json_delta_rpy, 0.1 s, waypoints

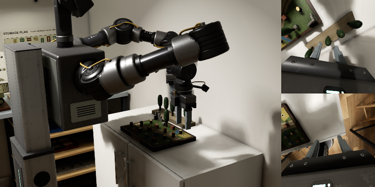R 384 -300 971, 0 -1 -100, -13 -99 1, 60. L 644 135 934, 0 0 -100, 71 70 0, 40. Base. Camera -431 -1379 1481, 49 83 -28, 86 -51 -3

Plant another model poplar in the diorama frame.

{"right": {"position": {"x": 0.2, "y": 0.8, "z": 0.6}, "rotation": {"roll": 0.3, "pitch": 0.2, "yaw": -0.1}}, "left": {"position": {"x": 0.0, "y": 0.0, "z": -8.0}, "rotation": {"roll": -0.1, "pitch": -0.1, "yaw": 0.0}}}
